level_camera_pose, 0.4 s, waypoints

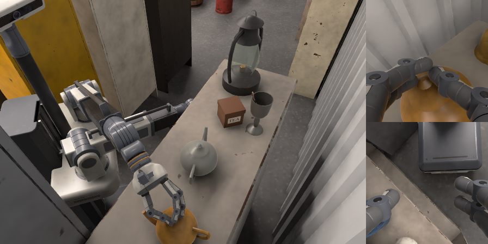R -85 1111 839, -41 88 -24, -30 12 95, 59, tips 0 -39 146, 12 37 147, -12 37 147. L -50 654 265, 53 42 -74, -85 34 -41, 3, tips 0 10 146, 12 -2 145, -12 -17 147. Camera 2069, -3 74 67, 100 4 0
R479778460459588476470512595059t500500500i500500500m500500500 L488663316553542426415534459003t500500500i500500500m500500500

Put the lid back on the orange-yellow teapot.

R479778460461589477470512595060i500501500m500501500 L488663316553541426415534459021t500511500i500486501m500492500
